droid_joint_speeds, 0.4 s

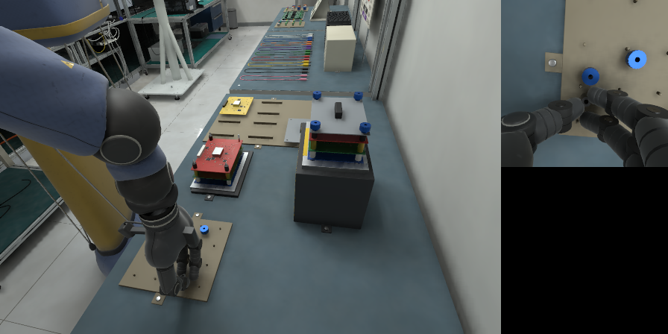R joints 70 88 -112 102 -49 -9 27, 430 -715 26, 0 0 -100, 27 96 0, 0, tips 0 -12 176, 15 13 179, -15 5 176. Torso joints 903. Base. Camera 570 -1029 538, 3 78 -62, 99 -10 -7

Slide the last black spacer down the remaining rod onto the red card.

[0.10, 0.13, 0.19, 0.19, -0.30, -0.01, 0.07, 1.00, 0.000, 0.000, 0.000, 0.000, 0.000, 0.000, 0.000, 0.000, 0.000, 0.000, 0.000, 0.000, 0.000]
